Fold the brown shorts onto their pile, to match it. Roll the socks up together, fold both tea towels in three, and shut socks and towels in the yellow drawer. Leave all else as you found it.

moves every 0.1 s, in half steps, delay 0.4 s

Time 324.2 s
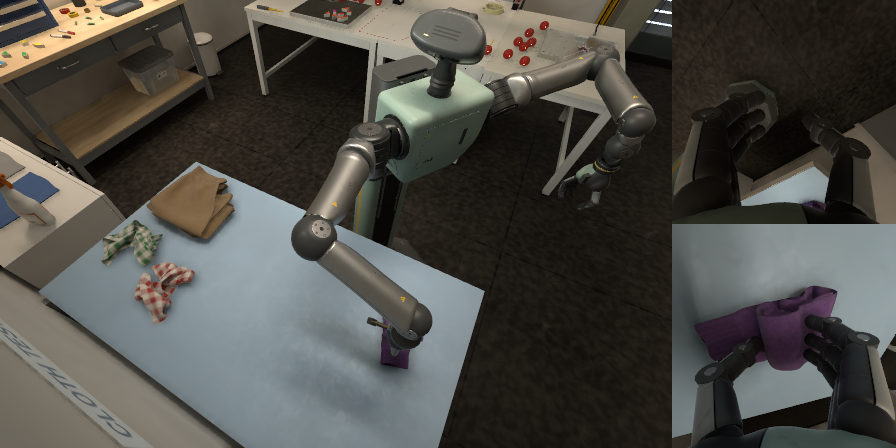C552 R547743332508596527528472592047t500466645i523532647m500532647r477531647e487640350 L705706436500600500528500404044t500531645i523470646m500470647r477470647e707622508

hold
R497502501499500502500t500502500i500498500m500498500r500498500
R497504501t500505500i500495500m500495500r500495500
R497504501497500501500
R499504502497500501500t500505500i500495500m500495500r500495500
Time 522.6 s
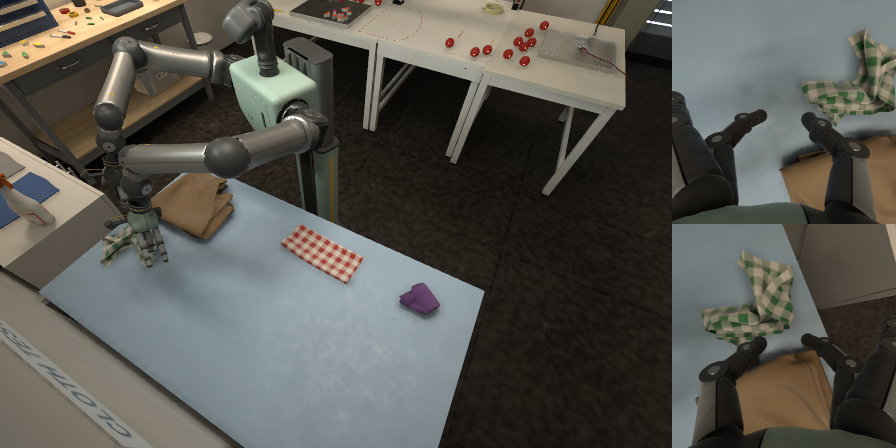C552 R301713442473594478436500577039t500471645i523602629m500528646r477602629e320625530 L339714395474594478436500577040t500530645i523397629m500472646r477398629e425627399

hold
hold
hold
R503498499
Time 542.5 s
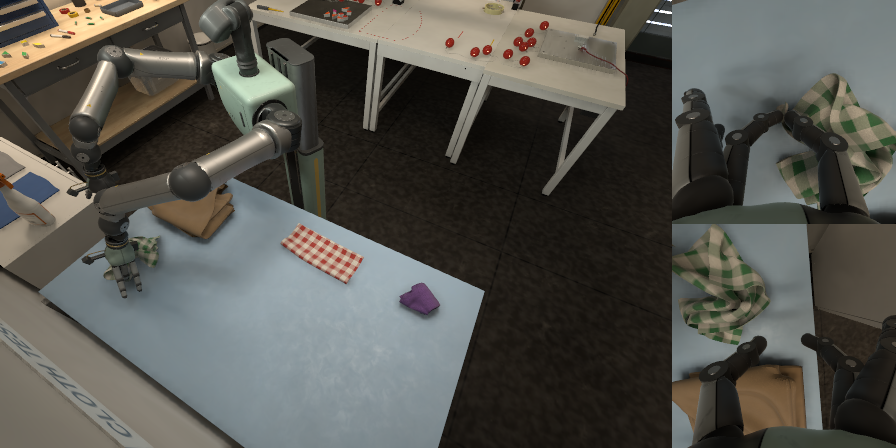C552 R298719435488598483417500555039t500471645i523602629m500528646r477602629e316629519 L319739379471592474435500576000t500509646i523410639m500492648r477419644e408644396

L507458504494500506500
L507458504494500506500
L508458502494502506500
L508458502494502506500
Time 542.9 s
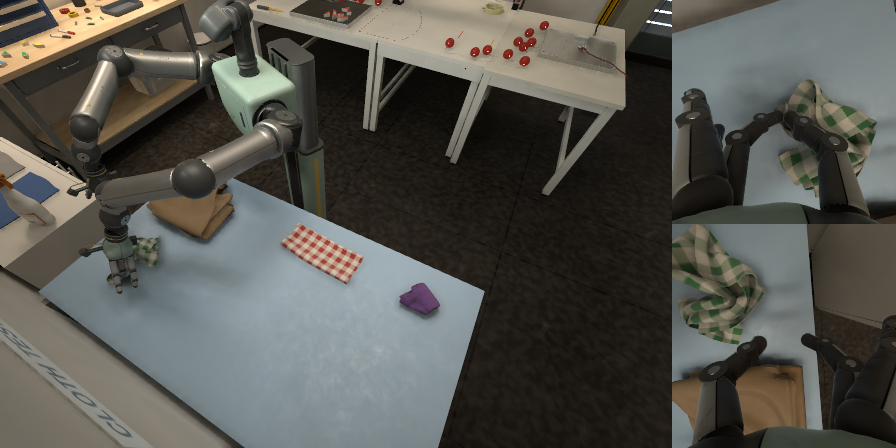C552 R298719435488598483417500555039t500471645i523602629m500528646r477602629e316629519 L320730380466589471436500576000t500509646i523410639m500492648r477419644e413639394

L510458503496500507500
L510458503496500507500
L510458503494502506500
L511458502494502506500
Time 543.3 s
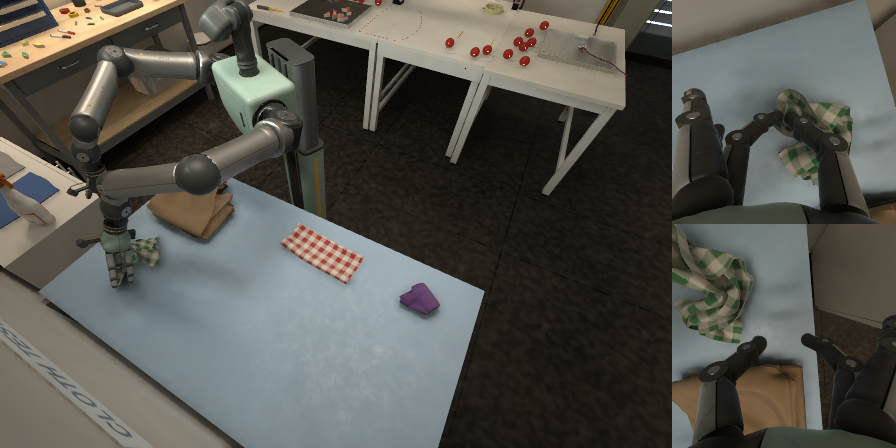C552 R298719435488598483417500555039t500471645i523602629m500528646r477602629e316629519 L321722380462587468436500577000t500509646i523410639m500492648r477420644e417634393

L512458503494500506500
L514460504495500504500
L511468504497500505500
L506478501498500503500
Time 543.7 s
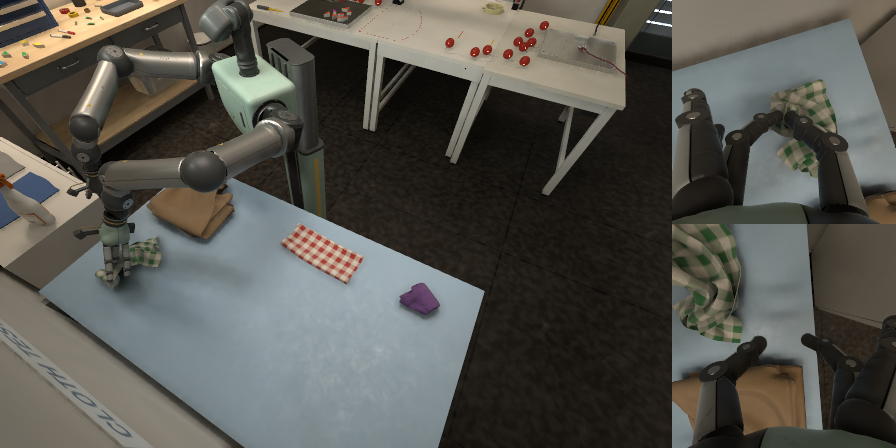C552 R298719435488598483417500555039t500471645i523602629m500528646r477602629e316629519 L323713380457583465437500577000t500509646i523410639m500492648r477420644e423630392

L503488502
hold
hold
hold
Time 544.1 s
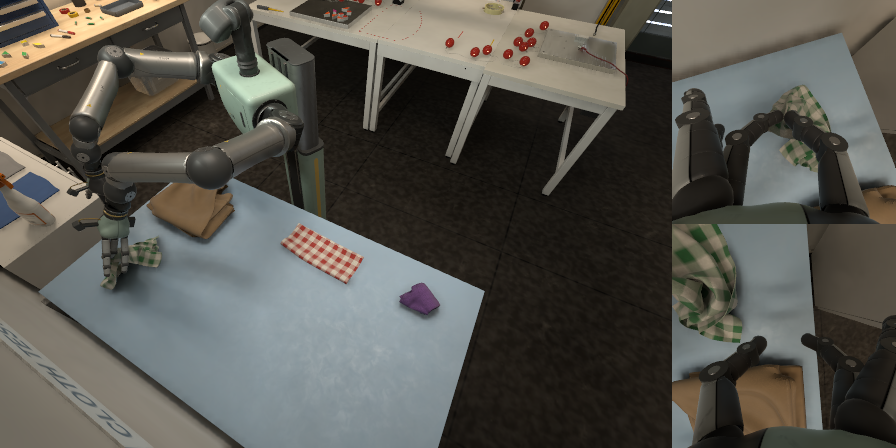C552 R298719435488598483417500555039t500471645i523602629m500528646r477602629e316629519 L325706380454581463437500578000t500509646i523410639m500492648r477420644e426627391

hold
hold
hold
hold
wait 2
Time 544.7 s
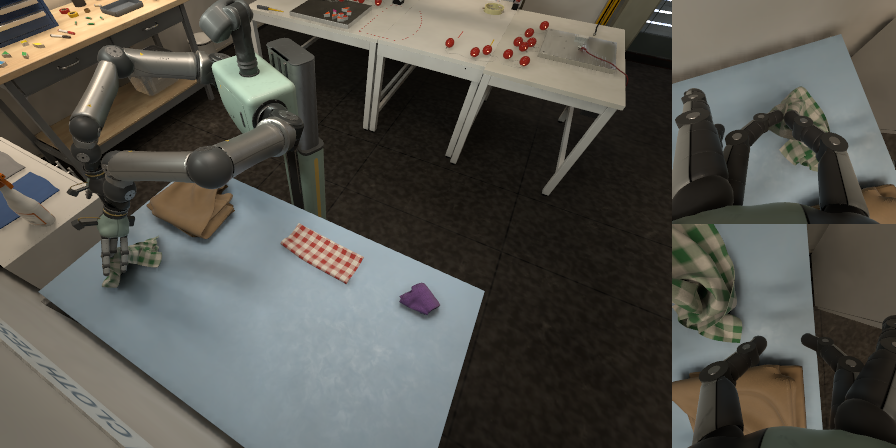C552 R298719435488598483417500555039t500471645i523602629m500528646r477602629e316629519 L325706380455581463437500577000t500509646i523410639m500492648r477420644e427627391

hold
hold
hold
hold
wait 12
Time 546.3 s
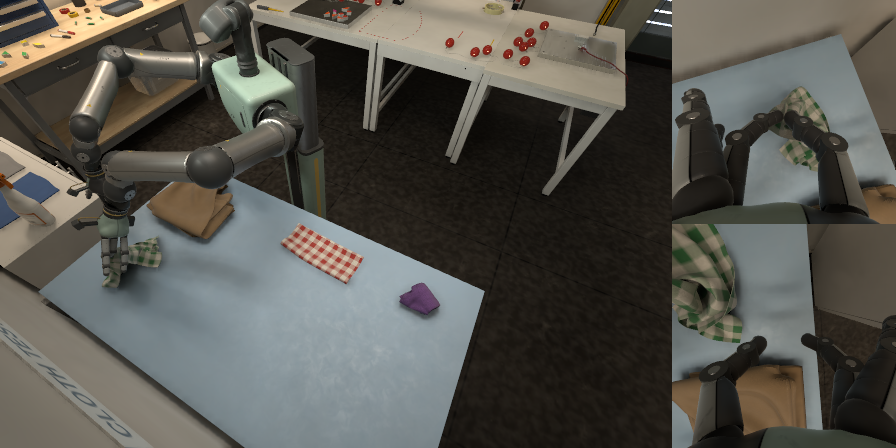C552 R298719435488598483417500555039t500471645i523602629m500528646r477602629e316629519 L325706380455581463437500577000t500509646i523410639m500492648r477420644e426627391

hold
hold
hold
hold
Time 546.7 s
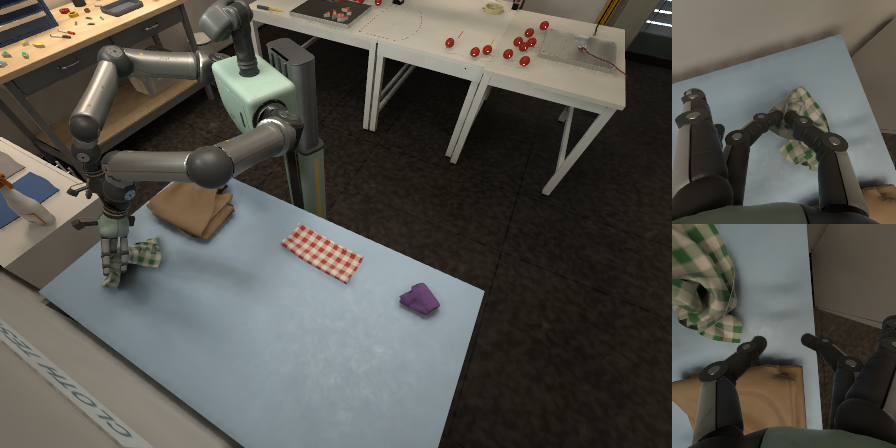C552 R298719435488598483417500555039t500471645i523602629m500528646r477602629e316629519 L325706380455581463437500577000t500509646i523410639m500492648r477420644e426627391

hold
hold
hold
hold
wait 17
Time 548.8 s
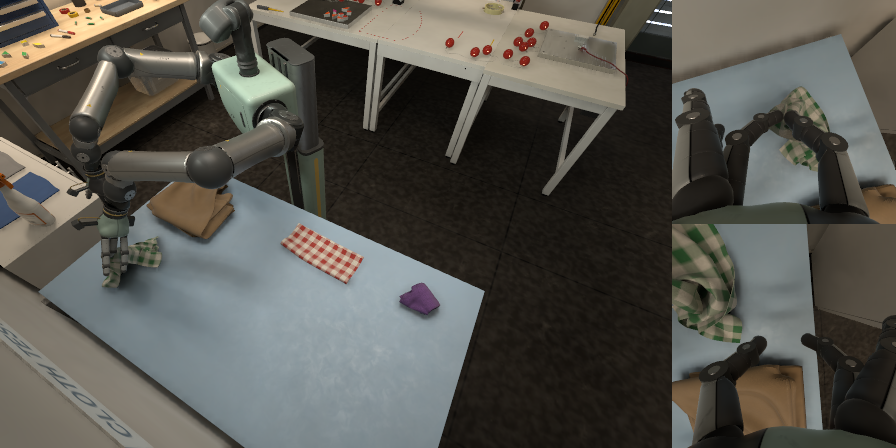C552 R298719435488598483417500555039t500471645i523602629m500528646r477602629e316629519 L325706380455581463437500577000t500509646i523410639m500492648r477420644e426627391

hold
hold
hold
hold
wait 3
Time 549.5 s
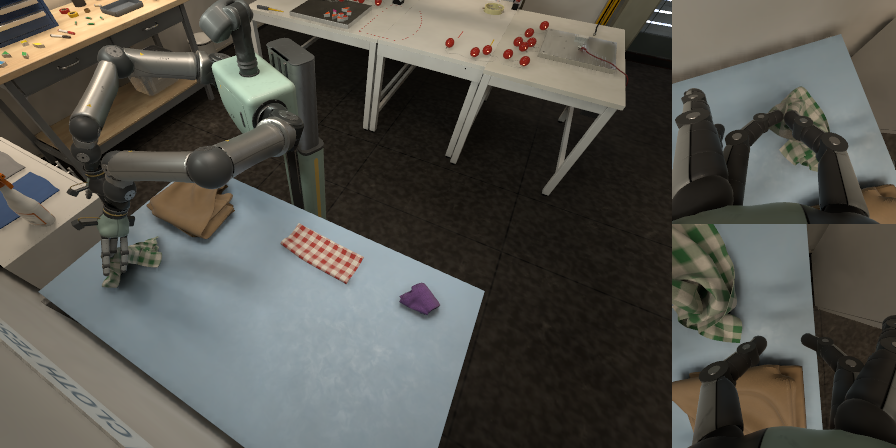C552 R298719435488598483417500555039t500471645i523602629m500528646r477602629e316629519 L325706380455581463437500577000t500509646i523410639m500492648r477420644e426627391

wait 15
L503496502499500502500
R502500501496500502500 L505488503498500503500
R503500499493498503500 L508478502497500505500e508488502
R503500499491498507500 L511468502495500504500
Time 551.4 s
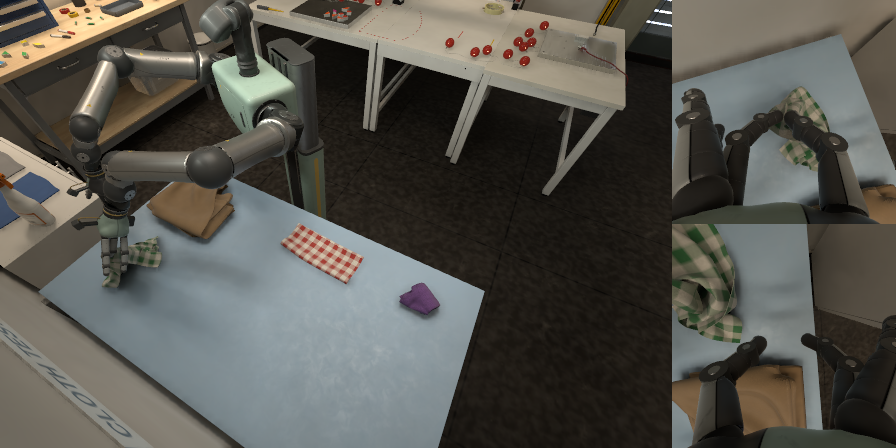C552 R298719435488598483417500555039t500471645i523602629m500528646r477602629e316629519 L325706380455581463437500577000t500509646i523410639m500492648r477420644e426627391

R501502498489498507500 L515460502494500506500
R501502494489498507500 L514456504493498508500
R502502492488498509500 L515458502493498508500
R502502492488498509500 L515458502493498508500
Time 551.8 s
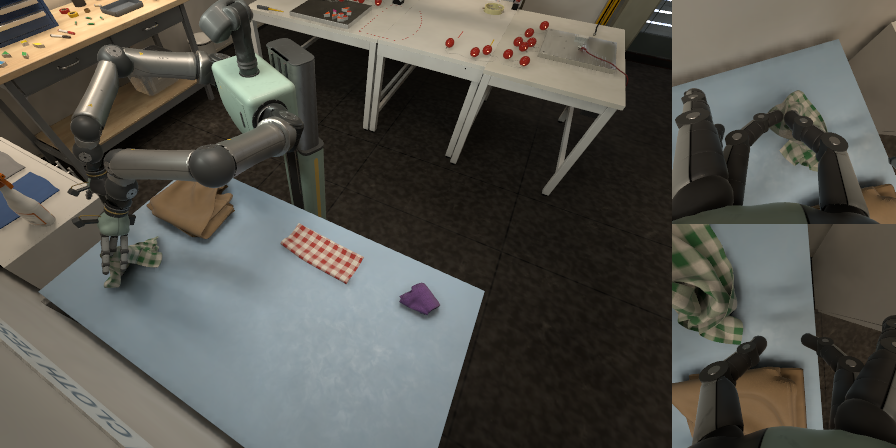C552 R298720434486597479416500555039t500471645i523602629m500528646r477602629e315629521 L326702380452579461437500577000t500509646i523410639m500492648r477420644e429624391

R502502492486498508500 L517458503493498508500
R502500489487496506500 L517456503494500506500
R501500491489496507500 L515456502494500506500
R503502488489498507500 L515456502494498506500
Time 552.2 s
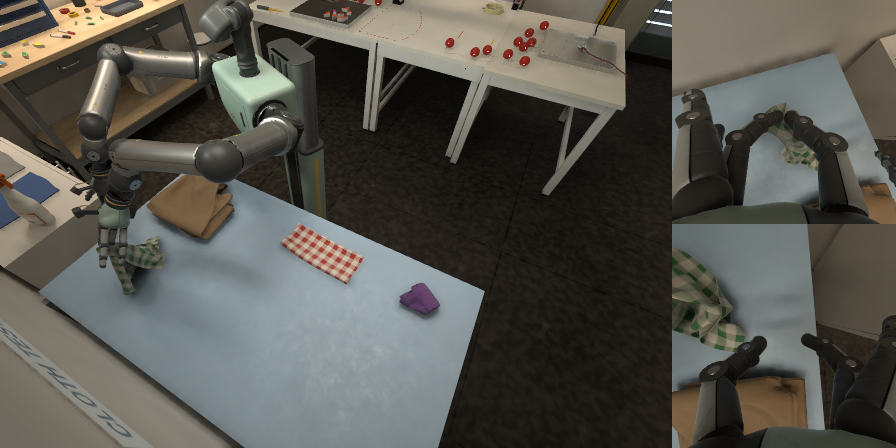C552 R298721432480593470416499554039t500471645i523602629m500528646r477602629e313630525 L329693380448574457436500577000t500509646i523410639m500492648r477420644e435621391

R501502487487498506500 L518458501494498506500
R501502487487496506500 L519458504495500509500
R501502487489496507500 L519458504495498509500
R502502485489496507500 L519458504494498506500
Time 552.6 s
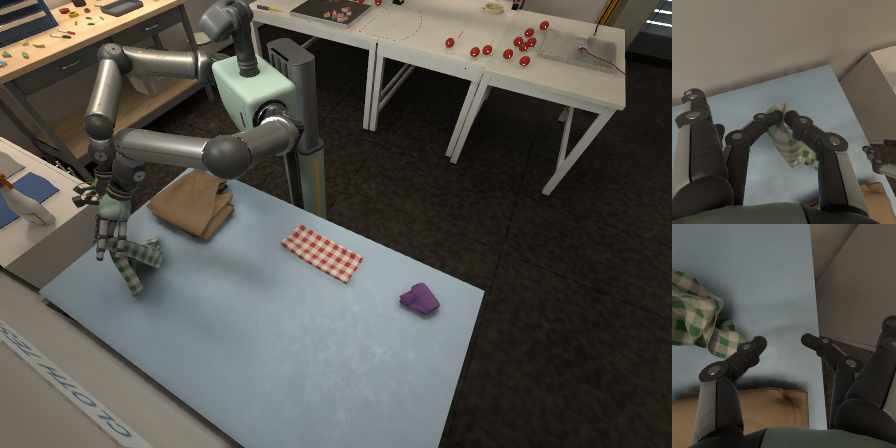C552 R298721429476589462414500552039t500471645i523602629m500528646r477602629e311631527 L332684380445569453435500576000t500509646i523410639m500492648r477420644e440618391

R500502484489496507500 L516460505494500506500e516484505
R499502486490498505500 L512468503495500504500
R501500491493498503500 L511478502496498502500
L507488504
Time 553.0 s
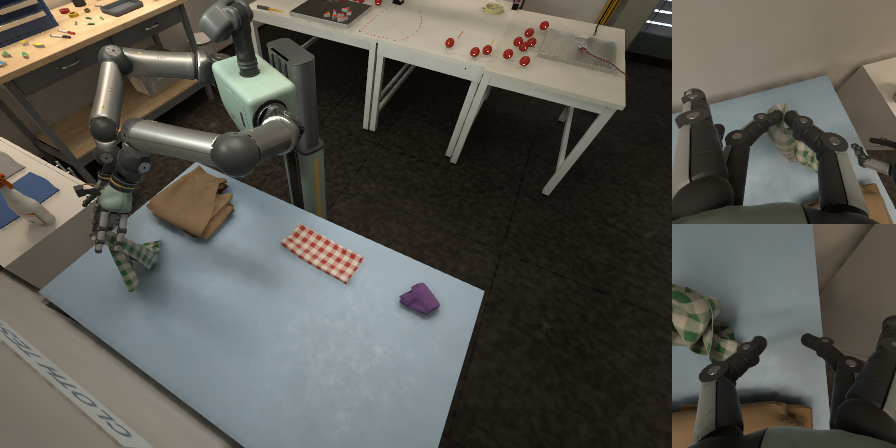C552 R298722425473584453413500549039t500471645i523602629m500528646r477602629e310633529 L336675380442564450435500576000t500509646i523410639m500492648r477420644e445616391

hold
hold
hold
R502498501
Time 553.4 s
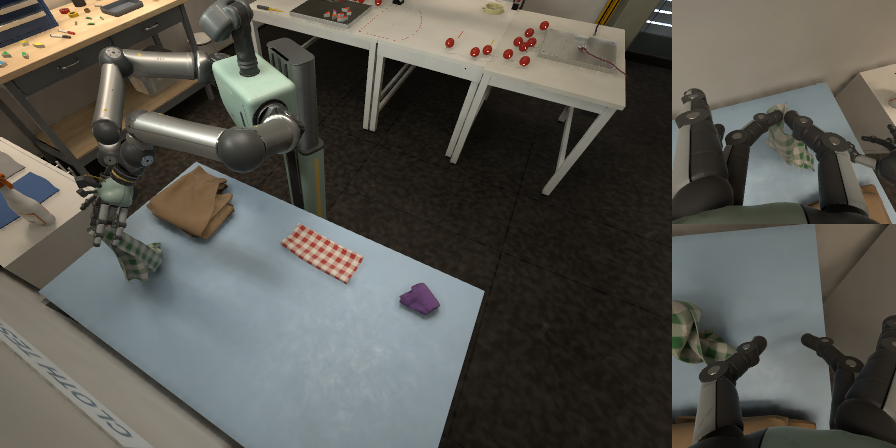C552 R298722422472581449412500548039t500471645i523602629m500528646r477602629e309634529 L338670381441561448434500575000t500509646i523410639m500492648r477420644e448614392

hold
hold
R501498503
hold
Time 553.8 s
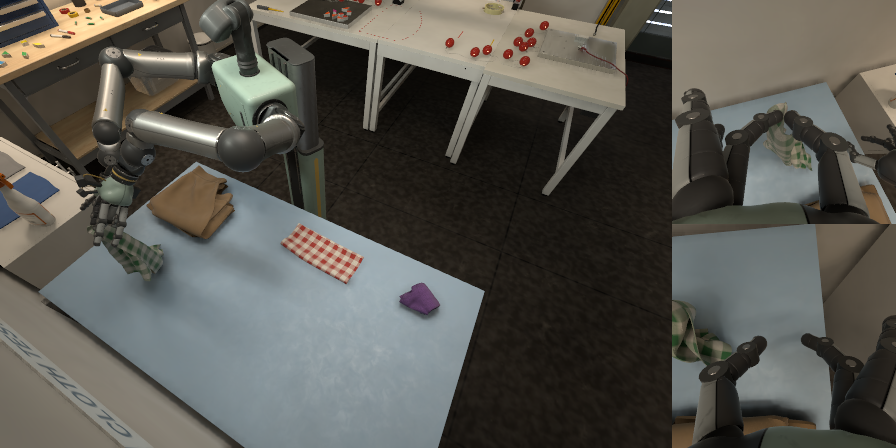C552 R298722422472581449412500548039t500471645i523602629m500528646r477602629e309634529 L338670381441561448434500575000t500509646i523410639m500492648r477420644e448614392

hold
hold
hold
hold
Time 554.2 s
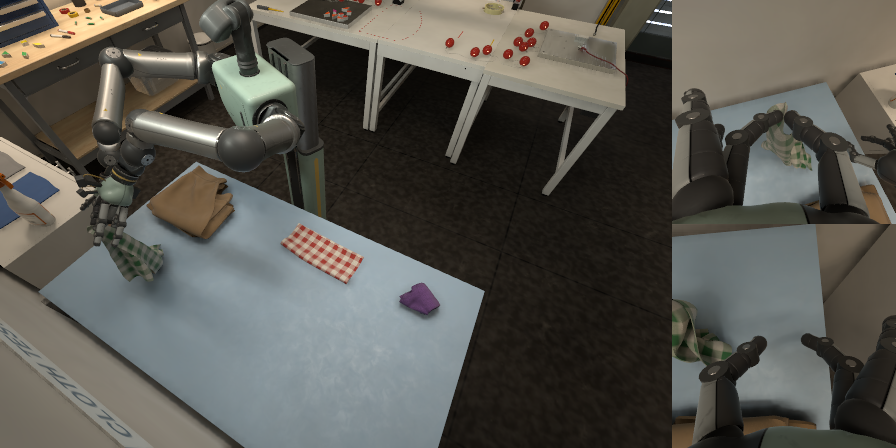C552 R298722422472581449412500548039t500471645i523602629m500528646r477602629e309634529 L338670381441561448434500575000t500509646i523410639m500492648r477420644e448614392

hold
hold
hold
hold
